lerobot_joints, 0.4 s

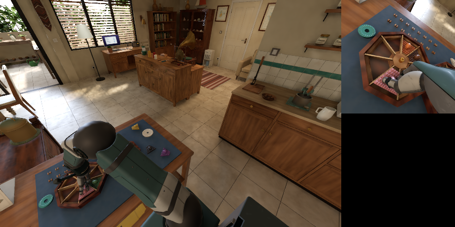R joints -23 42 99 33 34, 517 232 908, -51 15 -84, 84 -13 -53, 0, tips 51 43 119, 21 49 121, 5 40 64. Torso joints 685. Base. Camera 2 113 1650, 57 -55 -61, -70 -72 0
{"j1.pos": -23.3, "j2.pos": 42.0, "j3.pos": 99.0, "j4.pos": 33.2, "j5.pos": 34.5, "grip.pos": 0, "thumb_x.pos": 50.9, "thumb_y.pos": 43.2, "thumb_z.pos": 119.1, "index_x.pos": 21.1, "index_y.pos": 48.9, "index_z.pos": 121.1, "middle_x.pos": 5.5, "middle_y.pos": 39.9, "middle_z.pos": 63.6, "t1.pos": 685.1, "forward.pos": 0.0, "left.pos": 0.0, "turn_left.pos": 0.0}

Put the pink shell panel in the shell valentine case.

{"j1.pos": -23.4, "j2.pos": 43.7, "j3.pos": 98.9, "j4.pos": 31.7, "j5.pos": 34.5, "grip.pos": 0, "thumb_x.pos": 45.8, "thumb_y.pos": 45.2, "thumb_z.pos": 120.3, "index_x.pos": 21.2, "index_y.pos": 48.0, "index_z.pos": 120.7, "middle_x.pos": 5.5, "middle_y.pos": 40.0, "middle_z.pos": 63.6, "t1.pos": 685.1, "forward.pos": 0.0, "left.pos": 0.0, "turn_left.pos": 0.0}
